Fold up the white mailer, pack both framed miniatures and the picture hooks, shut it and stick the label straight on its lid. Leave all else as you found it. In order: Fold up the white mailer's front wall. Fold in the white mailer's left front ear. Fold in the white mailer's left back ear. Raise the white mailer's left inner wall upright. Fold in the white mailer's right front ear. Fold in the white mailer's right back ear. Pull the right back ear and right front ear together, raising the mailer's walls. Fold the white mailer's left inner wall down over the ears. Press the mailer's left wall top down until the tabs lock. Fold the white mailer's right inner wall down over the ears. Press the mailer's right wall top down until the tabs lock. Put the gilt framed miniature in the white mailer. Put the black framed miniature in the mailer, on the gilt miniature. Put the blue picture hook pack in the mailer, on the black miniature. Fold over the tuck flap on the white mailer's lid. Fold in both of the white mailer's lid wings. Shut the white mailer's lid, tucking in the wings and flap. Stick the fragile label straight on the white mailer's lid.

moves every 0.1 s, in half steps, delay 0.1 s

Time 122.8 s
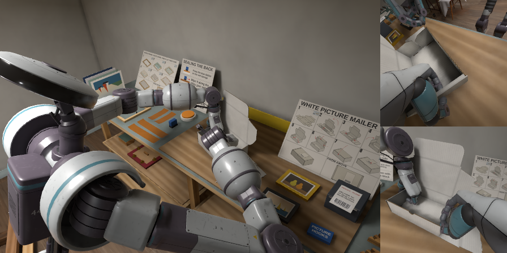C534 R518706492480593531584500554000t524556647i531569645m507546588e540677351 L510728553482591538462458582002t525459632i528430630m508444579e404654542

Rt503514496i499490498
Rt502513496i498489497
Rt501511497i498488495
R499498507498494496500t501510496i499487494e504490504
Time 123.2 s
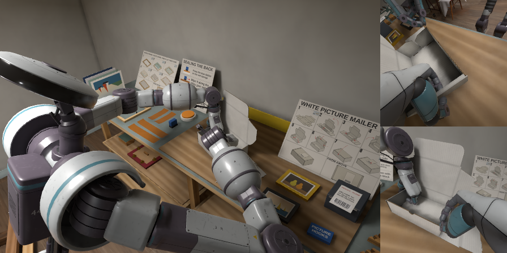C534 R518706492480593531584500554000t523556650i530569648m507546588e540677351 L510728553482591538462458583002t525459632i528430630m508444579e404654542

R495490517501482487500t502511496i500486494
R491484527502472480500
R487484529503468476500
R488482527503468476500i498486493
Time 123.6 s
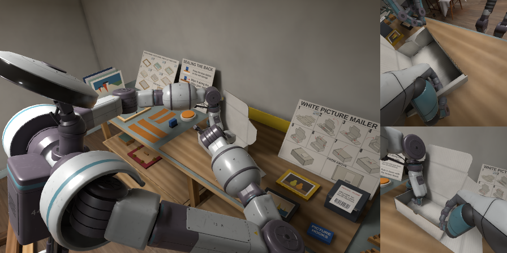C534 R517703496487595529573489567000t524555650i532568648m507546588e542674353 L510728553482591538462458583002t525459632i528430630m508444579e404654542

R488484527503468476500e510480509
R490482529505468477500e510478509
R490484529503468479500e509480511
R488482527502468477500e509480511
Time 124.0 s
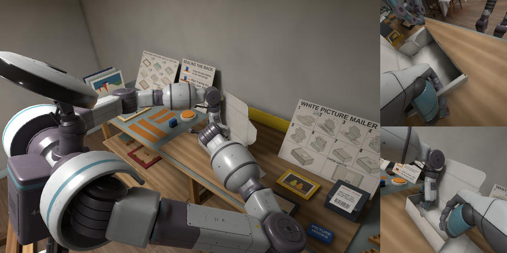C534 R515699502497596529553477582000t523555650i530568648m507546588e544670356 L510728553482591538462458583002t525459632i528430630m508444579e404654542

R488484527503470476500e509480511
R491482527505470477500
R490486526503468479500
R490484529503468479500 Lt501483492i502510496
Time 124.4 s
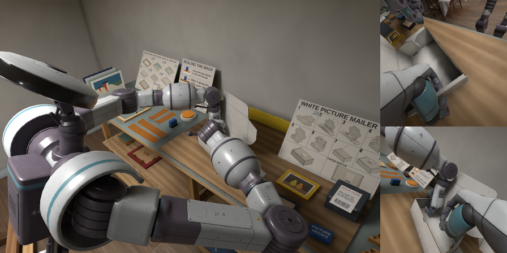C534 R513695507507595532528467590000t523555650i530568648m507546588e546666358 L510728553482591538462458582002t525459632i528430630m508444579e404654542

R487486532503468479500
R486488536505466480500
R483492542508466483500
R480498552511466488500e503484527
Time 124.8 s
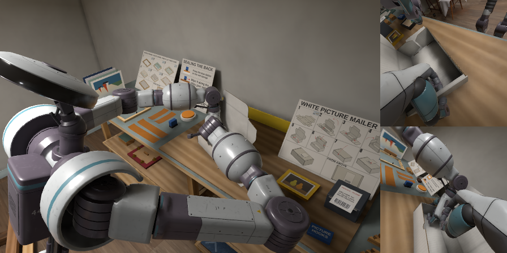C534 R510692514513592538500462593000t523555650i530568648m507546588e547661363 L510728553482591538462458582002t525459632i528430630m509444579e404654542

R472510566514466494500e500490538
R468516579516466501500
R465524582517466505500
R467524581516468506500
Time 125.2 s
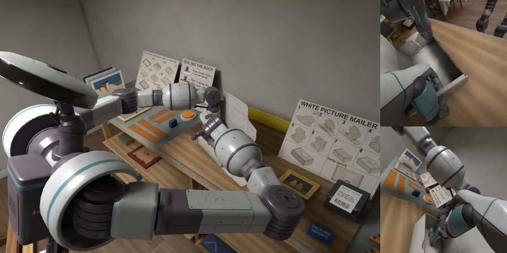C534 R502694530505587549477453585000t523555650i530568648m507546588e546659373 L510728553482591538462458582002t525459632i528430630m509444579e404654542

R471530573514472505500
R478536559512478505500
R490546532
R498542511
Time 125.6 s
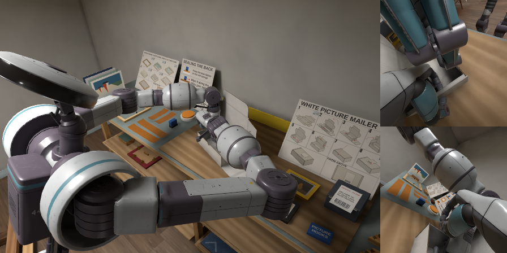C534 R497701542495583556466446577000t523555650i530568648m507546588e545655384 L510729553483591538462458582002t525459632i528430630m509444579e404654542

R499528501
R501508501
hold
R501502501500500500500
R503506506
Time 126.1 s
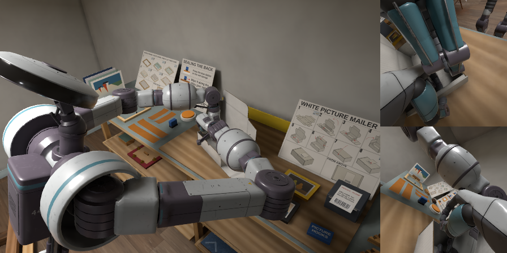C534 R497704541494583556466446577000t523555650i530568648m507546588e545657384 L510729553483591538462458582002t525459632i528430630m509444579e404654542

R503512511
R503516514
R502518510
R502518504
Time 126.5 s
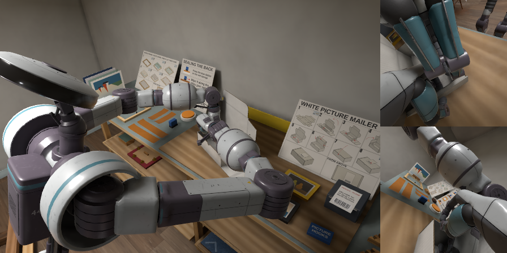C534 R497706543494583556466446577000t523555650i530568648m507546588e544658386 L510729553483591538462458582002t525459632i528430630m509444579e404654542

R501520501
R501516501
hold
hold
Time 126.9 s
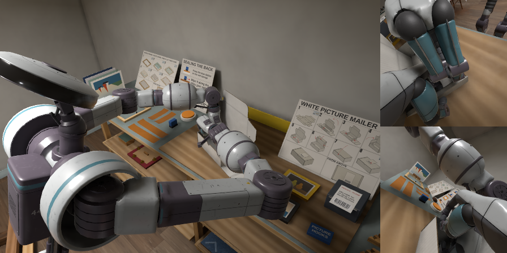C534 R497709543494583556466446577000t523555650i530568648m507546588e544659386 L510728553483591538462458582002t525459632i528430630m509444579e404654542

Ri500486493
hold
Lt500487494i501507498m500500499
Ri498486493 Lt499491496i500503500
Lt499494498i500500501
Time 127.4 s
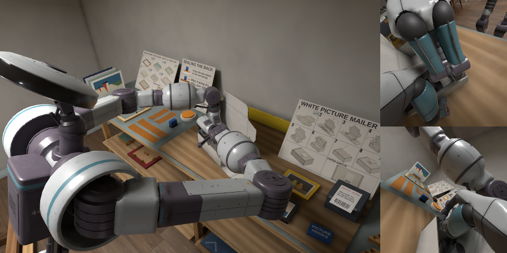C534 R497709543494583556466446577000t524555650i531567648m507546588e544659386 L510729553482591538462458582002t525460632i528430630m509444579e404654542

Lt499496499i499499502
Lt499497500i499497503
Lt499498500
Lt499499500i499496503
R502506504
R502512504 Li499495503m500501501
R503518503i500486493
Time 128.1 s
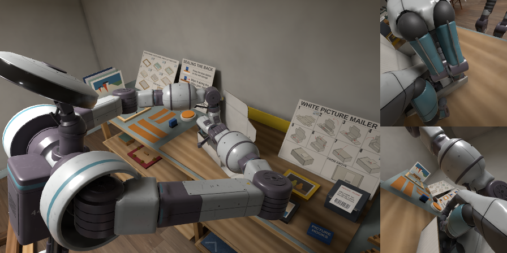C534 R497709543494583556466446577000t523554650i530567648m507546588e544659386 L509729553482591538462458583004t523461633i528430631m508444578e404654542

R502524504 Lt500499499m500501502
R500526503 Lt500496499i499498503
R499522504i499486493 Lm500501502
R499522504 Lm500500502
